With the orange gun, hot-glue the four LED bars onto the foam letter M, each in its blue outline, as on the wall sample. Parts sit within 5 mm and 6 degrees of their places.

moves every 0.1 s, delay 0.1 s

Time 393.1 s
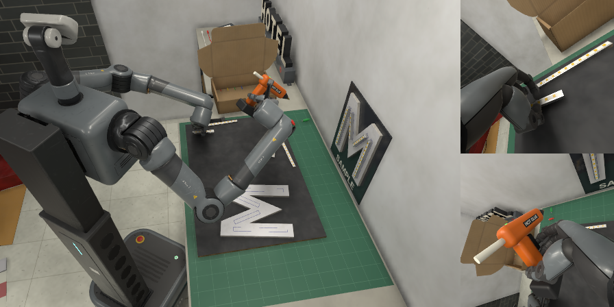C548 R522686488446525580577555534040t517519624i527586625m506565625r485570621e480718392 L465760522500600507532507405000t517466608i525443609m506455563r487458557e393681511

Lt500501500i500499500r500501500
Lt500502500i500498500r500501500
Lt500503500i500497500
L500499499t500506500i500494500m500501504r500501504
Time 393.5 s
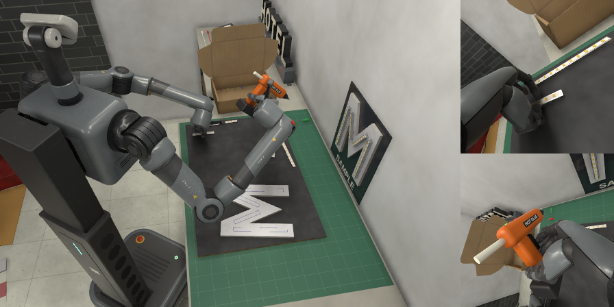C548 R522686489446525580577555534040t517519624i527586625m506565625r485570621e480718392 L465762522500600507532507405001t517466608i525442609m506455563r487458557e393681511

Lt500504500m500500506r500501505
Lm500500506r500501505
Lm500500506r500501506
Lm500500505
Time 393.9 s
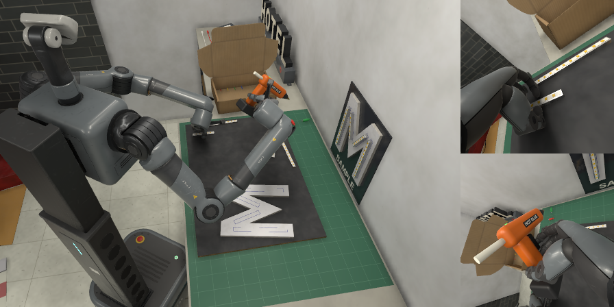C548 R522686488446525580577555534040t517519624i527586625m506565625r485570621e480718392 L466762522500600507532507405009t517471607i525436609m506456569r487459562e393681511

Lm500501504r500500503
hold
Lm500500501r500500501
hold
L499500500500498500500
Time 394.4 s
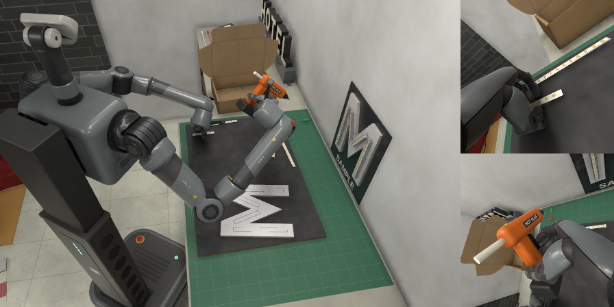C548 R522686488446525580577555534040t517519624i527586625m506565625r485570621e480718392 L466762522500600507532507405009t517471608i525436609m506456574r487460567e393681511

L499500500500496500500
L499500500500496500500
L500500500500496500500
L500501500500496500500
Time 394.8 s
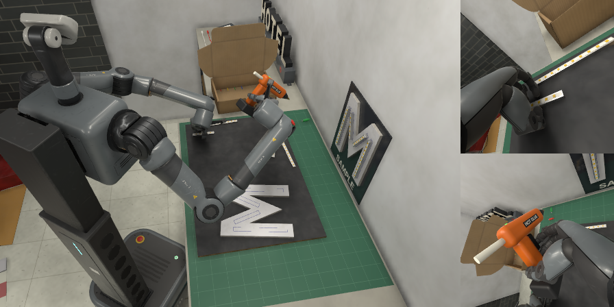C548 R522686488446525580577555534040t517519624i527586625m506565625r485570621e480718392 L465762522499600507536507407009t517471608i525436609m506456575r487460567e394682510

L499501500500496500500
L499501500500496500500
L499501501500496500500
L499504501
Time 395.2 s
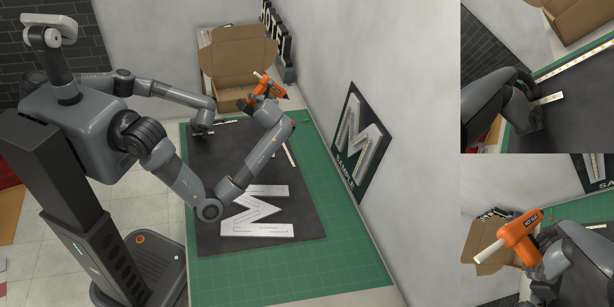C548 R522686488446525580577555534040t517519624i527586625m506565625r485570621e480718392 L465763522499600507542507410009t517471608i525436609m506456575r487460567e395682508

L499506501500498500500
hold
hold
hold
